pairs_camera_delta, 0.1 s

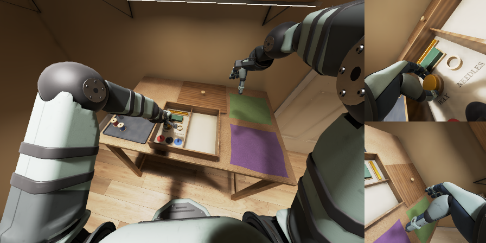R 210 -147 475, 0 63 78, -6 -78 63, 81, tips 13 -10 103, 18 89 104, 3 90 105, -11 90 102. L -84 11 693, -4 62 78, -21 76 -61, 39, tips 13 -12 105, 21 -63 105, 5 -64 105, -8 -36 47. Base. Head -3 51. Camera 577, 0 -63 -78

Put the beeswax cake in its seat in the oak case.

R: position x=+0 y=+0 z=+0 rotation rx=+0.0 ry=+0.1 rz=+0.0 | L: position x=+0 y=+0 z=+0 grip=+4 thumb thumb_x=+0 thumb_y=+3 thumb_z=+0 index index_x=+0 index_y=-4 index_z=+0 middle middle_x=+0 middle_y=-4 middle_z=+0 ring ring_x=+0 ring_y=+0 ring_z=+0 | base forward=+0 left=+0 turn_left=+0.0
